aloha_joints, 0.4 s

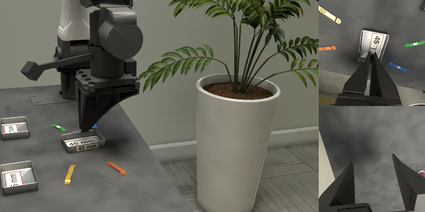R joints 0 25 75 81 87 -7, 397 -296 118, -1 4 -100, -12 99 5, 75. L joints 2 -1 125 57 90 92, 311 246 39, 0 1 -100, -100 1 0, 7. Camera 1014 41 369, -83 42 -37, 43 90 4
[0.043, -0.021, 2.176, 0.989, 1.576, 1.606, 0.09, 0.003, 0.439, 1.301, 1.414, 1.526, -0.115, 1.00]

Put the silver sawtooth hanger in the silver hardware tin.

[0.045, -0.020, 2.209, 0.953, 1.576, 1.615, 0.04, 0.003, 0.439, 1.301, 1.414, 1.526, -0.115, 1.00]
